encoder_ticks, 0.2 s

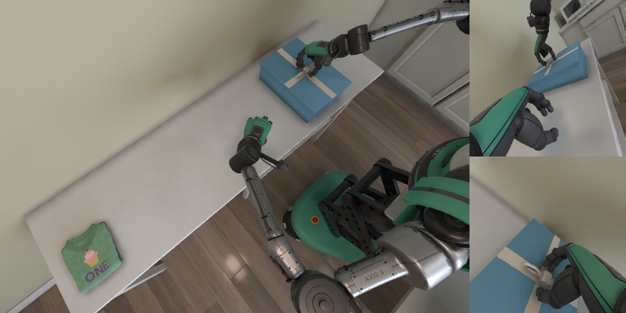R joints 114 27 -108 93 65 -63 75, 609 -38 108, 1 0 -100, 100 1 1, 39, tips 15 19 124, 24 74 125, 6 71 125, -10 41 64, -21 39 58. L joints 70 80 -66 101 131 -48 -62, 515 271 93, 15 -28 -95, -46 83 -32, 30, tips 15 -24 124, 24 -69 126, 6 -69 125, -10 -40 66, -21 -39 60. Torso joints 196. Base. Camera 331 553 759, 26 -22 -94, -64 -77 1
3349,2353,817,3104,2788,1326,2899,39,15,19,124,24,74,125,6,71,125,-10,41,64,-21,39,58,2842,2958,1293,3197,3535,1504,1341,30,15,-24,124,24,-69,126,6,-69,125,-10,-40,66,-21,-39,60,196,0,0,2048

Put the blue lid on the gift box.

3347,2352,816,3103,2785,1328,2900,13,16,38,121,23,65,124,6,64,123,-10,41,61,-21,40,56,2843,2957,1293,3195,3535,1503,1341,30,15,-24,124,24,-69,126,6,-69,125,-10,-40,66,-21,-39,60,196,0,0,2048
